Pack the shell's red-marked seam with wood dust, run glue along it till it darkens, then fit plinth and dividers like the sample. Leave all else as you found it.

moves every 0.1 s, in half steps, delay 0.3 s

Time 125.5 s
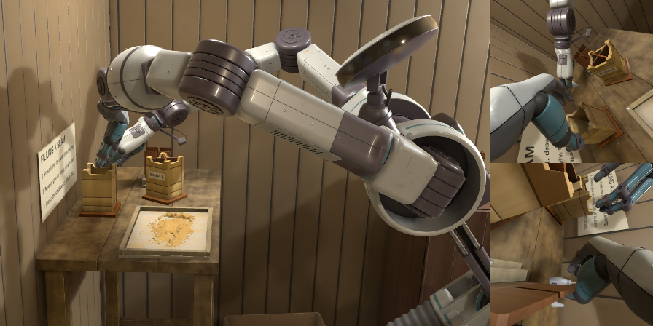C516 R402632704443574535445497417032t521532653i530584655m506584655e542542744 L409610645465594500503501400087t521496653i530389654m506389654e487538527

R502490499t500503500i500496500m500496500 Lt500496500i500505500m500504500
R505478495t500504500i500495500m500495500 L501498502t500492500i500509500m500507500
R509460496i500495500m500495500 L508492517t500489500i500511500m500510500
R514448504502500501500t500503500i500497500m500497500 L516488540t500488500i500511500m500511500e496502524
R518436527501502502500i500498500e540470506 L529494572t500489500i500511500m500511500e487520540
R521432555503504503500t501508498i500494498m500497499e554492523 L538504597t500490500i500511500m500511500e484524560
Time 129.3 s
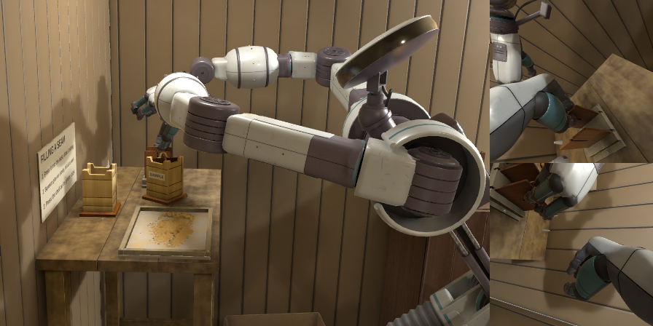C516 R418604763442564550435500424020t522538653i530578655m506578654e577557762 L437625718466594500501501400000t521452653i529434655m507433653e482572583

L500474500
R500500500 L502454501498500499500
L502436499
Re502500501 L499412496498498501500e512452503
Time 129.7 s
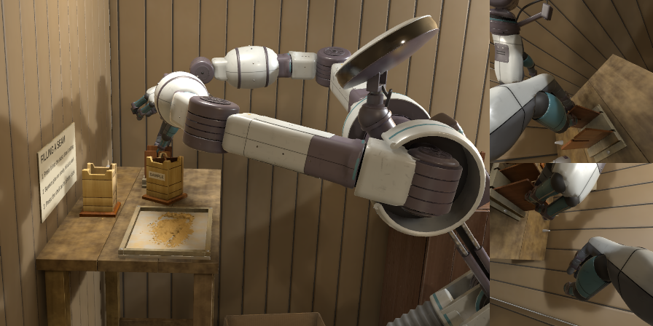C516 R418604763442564550435500424020t522538653i530578655m506578654e577557762 L437622718466594500502501400000t521452653i531434655m507433653e483571583

L495396488499496502500e513440497
L490396468499490502500e509436482
L478408444497482503500e505438464
L467426423498474506500e500438444
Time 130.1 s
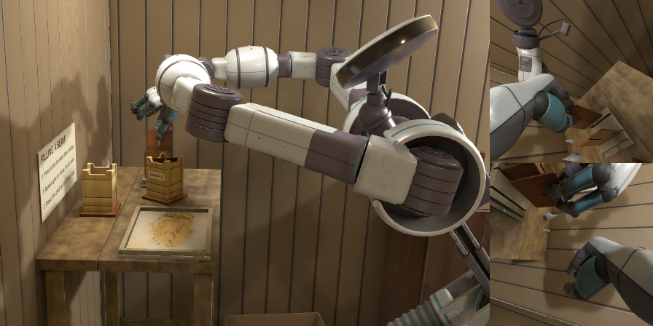C516 R418604763442564550435500424020t522538653i530578655m506578654e577557762 L437604717465594499503500400000t521452653i531434655m507433654e485561583

L460446409498470506500e498446431
L456460399497466505500e500450430
L455466397497466505500e502454432
L457474397496466507500e505454433
